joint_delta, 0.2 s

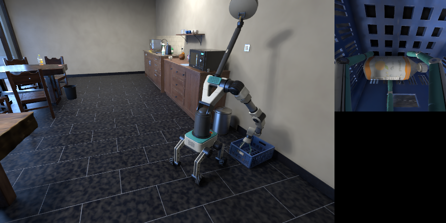R joints 65 32 -85 44 -99 54 -37, 487 -257 63, -28 6 -96, -64 -76 14, 114, tips 0 -64 200, 55 32 200, -55 32 200. Torso joints 25. Base. Camera -1274 -912 1314, 61 69 -40, 75 -66 1

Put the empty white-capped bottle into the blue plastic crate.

R490476506452509488471501t500500500i500500500m500500500 B500500500
